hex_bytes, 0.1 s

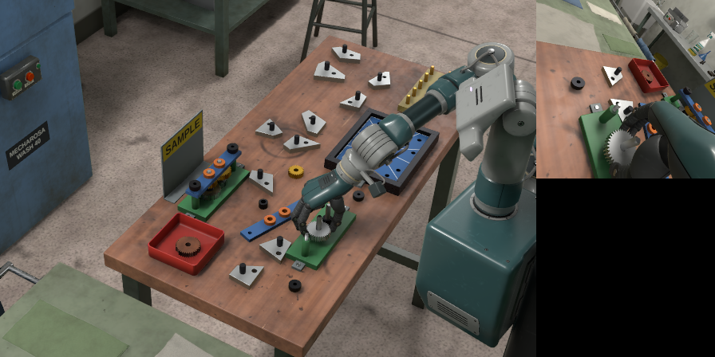R 150 1302 1369, 0 100 -1, -98 0 -17, 42, tips 15 19 124, 24 76 125, 7 76 125, -10 42 56, -22 41 51. Base. Camera 1347, 2 65 76, 100 -3 0

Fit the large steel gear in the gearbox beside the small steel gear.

7FF80182C800800800B72800800800800800800800800800800800800800800800800800800
